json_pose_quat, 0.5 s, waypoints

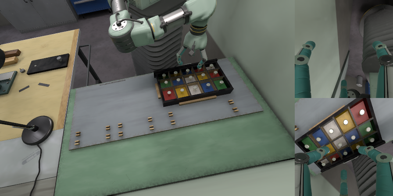R 494 -158 190, 1 -1 -100, -100 -2 -1, 79, tips 0 -48 146, 41 24 147, -41 24 146. L 263 159 353, -12 39 -92, 4 -92 -39, 142, tips 0 82 147, 71 -41 147, -71 -41 147. Base. Camera 779 -590 679, -46 26 -85, 63 77 -11
{"right": {"position": [0.494, -0.158, 0.190], "rotation": [0.002, 0.714, -0.700, 0.007], "gripper": 0.079, "thumb": [0.000, -0.048, 0.146], "index": [0.041, 0.024, 0.147], "middle": [-0.041, 0.024, 0.146]}, "left": {"position": [0.263, 0.159, 0.353], "rotation": [0.199, -0.978, -0.033, 0.052], "gripper": 0.142, "thumb": [0.000, 0.082, 0.147], "index": [0.071, -0.041, 0.147], "middle": [-0.071, -0.041, 0.147]}, "base": [0.000, 0.000, 0.000]}

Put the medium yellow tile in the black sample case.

{"right": {"position": [0.395, -0.321, 0.191], "rotation": [0.004, 0.714, -0.700, 0.000], "gripper": 0.080, "index": [0.041, 0.024, 0.146]}, "left": {"position": [0.263, 0.158, 0.353], "rotation": [0.200, -0.978, -0.033, 0.052]}}
